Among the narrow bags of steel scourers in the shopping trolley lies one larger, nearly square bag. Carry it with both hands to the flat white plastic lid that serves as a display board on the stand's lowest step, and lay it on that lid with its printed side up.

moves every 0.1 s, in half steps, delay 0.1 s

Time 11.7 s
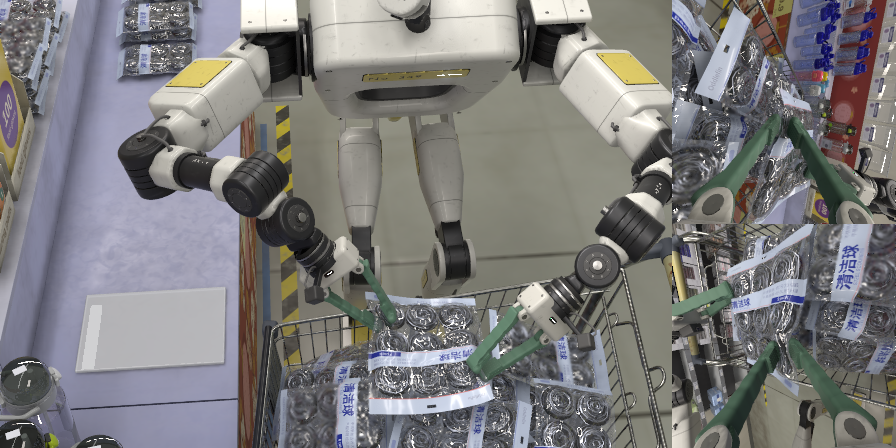C543 R514833543565574484424564488014e411794603 L549834516426555462442418495013e643803608

R487464511 L481458510502500492500
R492480507502500496500 L487476507
L494492503
R500498500 L499498502
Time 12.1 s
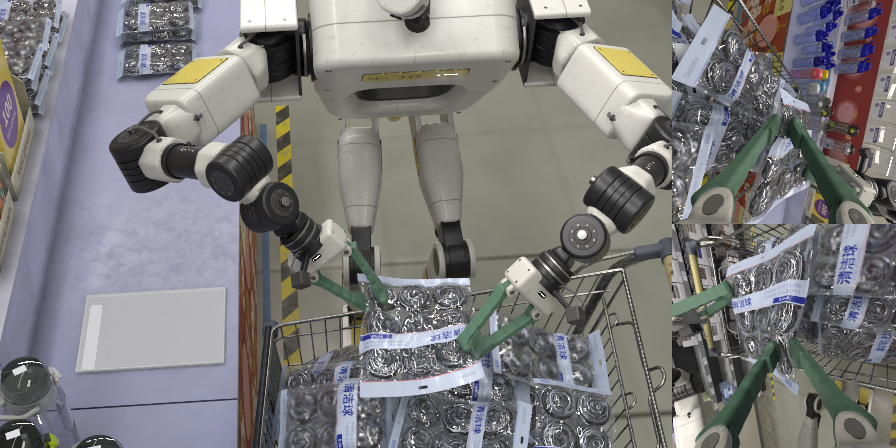C543 R511826545568572485427567489014e408793605 L545826519428559463439421493013e640798607

L500498500
hold
hold
R500500500
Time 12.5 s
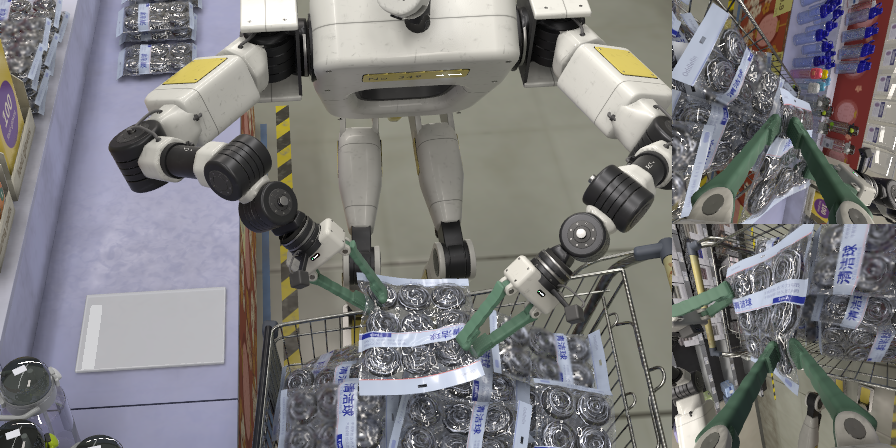C543 R511826545568572485427567489014e408793605 L545826519428559463439421493013e640798607

hold
hold
hold
hold
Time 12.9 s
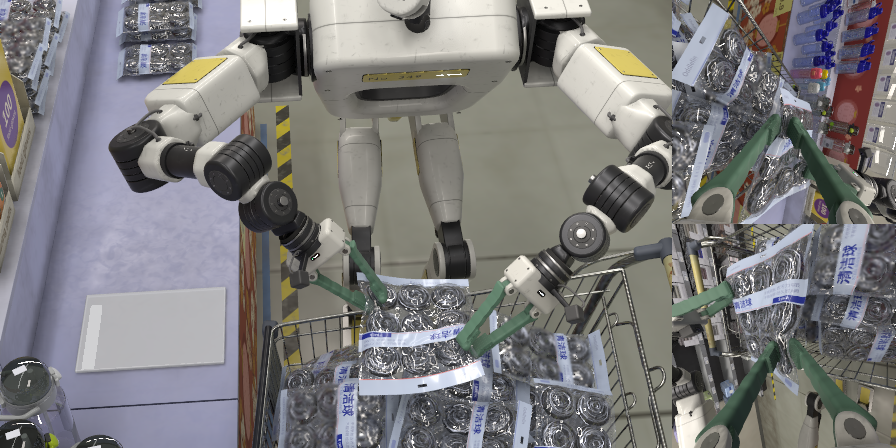C543 R511826545568572485427567489014e408793605 L545826518428559463439421493013e640798607

hold
hold
hold
hold
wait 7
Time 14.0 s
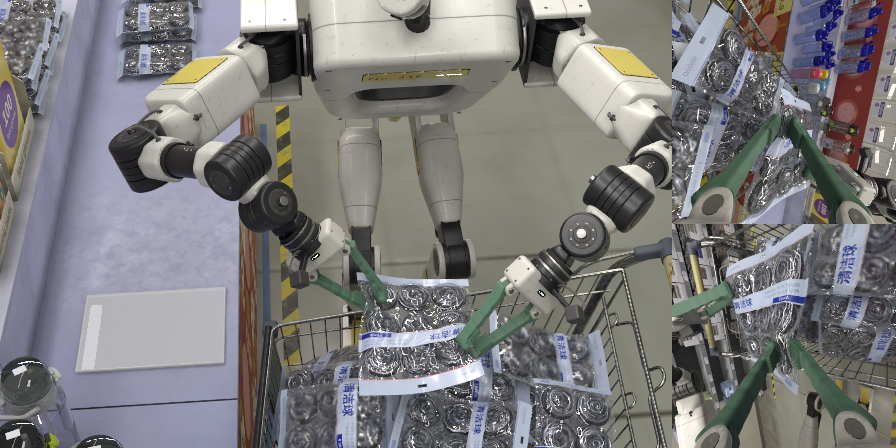C543 R511826545568572485427567489014e408793605 L545826518428559463439421493013e640798607

hold
hold
hold
hold
